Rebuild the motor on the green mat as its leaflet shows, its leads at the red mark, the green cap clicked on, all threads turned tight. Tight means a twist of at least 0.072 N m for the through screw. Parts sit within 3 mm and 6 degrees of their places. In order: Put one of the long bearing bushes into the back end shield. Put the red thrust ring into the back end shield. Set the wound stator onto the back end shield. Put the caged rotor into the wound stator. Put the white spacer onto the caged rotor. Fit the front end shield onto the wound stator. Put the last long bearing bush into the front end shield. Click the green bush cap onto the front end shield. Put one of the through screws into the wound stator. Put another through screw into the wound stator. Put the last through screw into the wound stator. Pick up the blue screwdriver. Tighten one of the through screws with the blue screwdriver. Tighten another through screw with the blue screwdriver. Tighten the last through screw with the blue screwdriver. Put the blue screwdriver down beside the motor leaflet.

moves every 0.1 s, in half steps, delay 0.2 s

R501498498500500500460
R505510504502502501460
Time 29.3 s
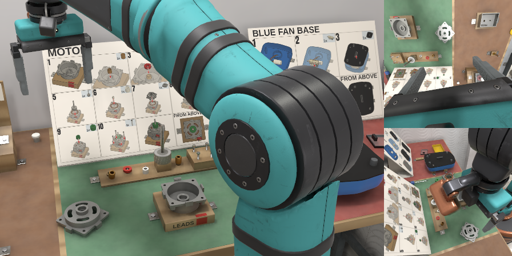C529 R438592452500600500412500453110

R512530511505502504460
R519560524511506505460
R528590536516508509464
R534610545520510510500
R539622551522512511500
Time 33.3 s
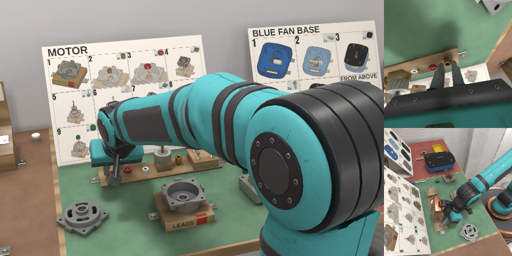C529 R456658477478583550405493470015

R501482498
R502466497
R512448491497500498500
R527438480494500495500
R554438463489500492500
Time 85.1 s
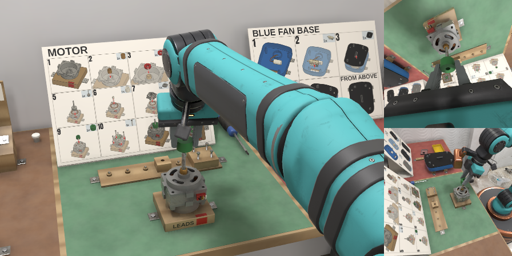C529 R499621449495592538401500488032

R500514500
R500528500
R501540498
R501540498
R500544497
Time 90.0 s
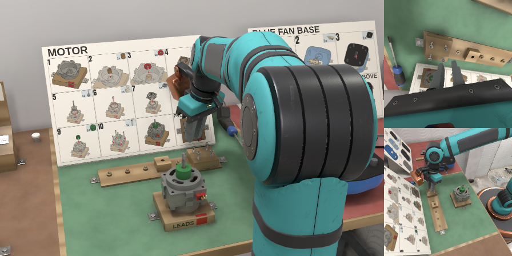C529 R504646498484597516430500428017

R500500503500498500500
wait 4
R498496496
hold
hold
hold
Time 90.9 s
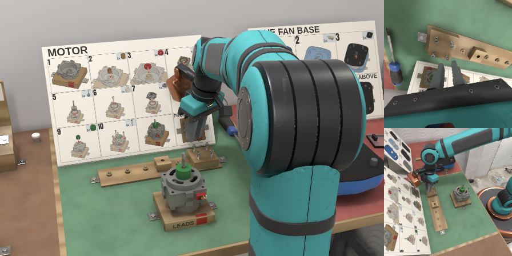C529 R505647500483597515432500427017

R498514499
R498530499
R498534499
R498526499
hold
hold
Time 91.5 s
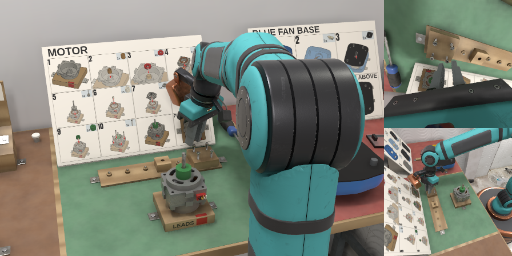C529 R504652500483597515432500427017

hold
R500498497500500500482
hold
hold
hold
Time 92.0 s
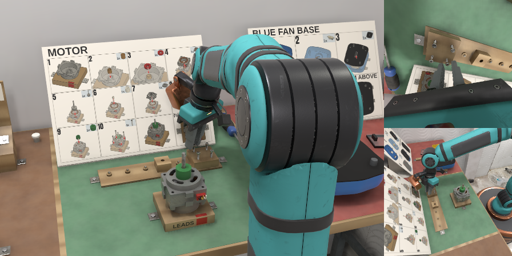C529 R504653500483597515432500427008

R500494497
R500480497
R500460497
R495438489
R491424476
R480424443
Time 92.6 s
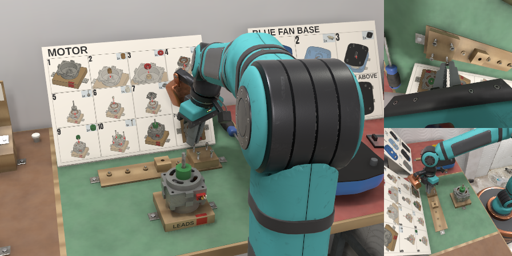C529 R504648500483597515432500427008

R471430414
R462440390
R459448380
R455460375
R455470375
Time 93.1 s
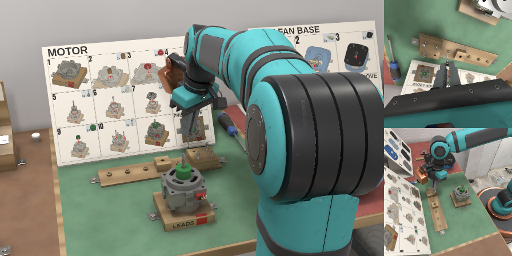C529 R498635484483597516432500427008

R455482375
R459490380
R466496401
R476498425
R485498457
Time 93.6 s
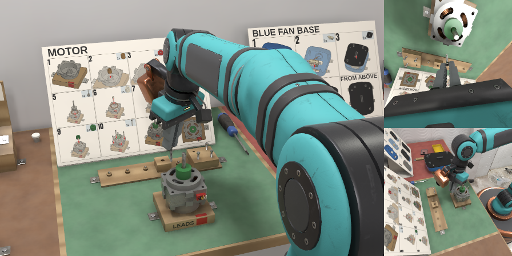C529 R490631460484597516432500427008

hold
hold
hold
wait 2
R500510497
R501522496497500500500
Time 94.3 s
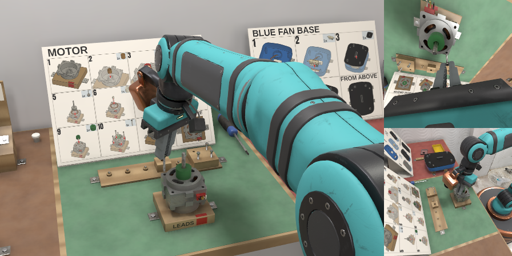C529 R488632455483597515432500427008

R501536496
R501544498
R501546498
R500540500
R501526498
